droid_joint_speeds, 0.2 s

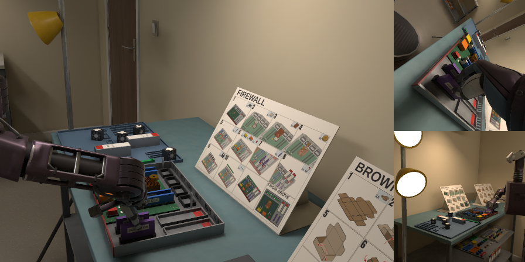R joints 87 122 -106 92 135 -64 -116, 211 -522 53, 27 -13 -95, 46 89 2, 5, tips 13 29 104, 20 47 106, 6 47 105, -9 36 47, -18 35 43. Torso joints 648. Base. Camera -286 -1088 554, 73 59 -34, 64 -77 4

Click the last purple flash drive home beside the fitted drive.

[-0.01, 0.01, 0.03, 0.01, -0.01, -0.02, 0.01, 1.00, 0.000, 0.000, 0.000, 0.000, 0.000, 0.000, 0.000, 0.000, 0.000, 0.000, 0.000, 0.000, 0.000, 0.000, 0.000, 0.000, 0.000, 0.000, 0.00]
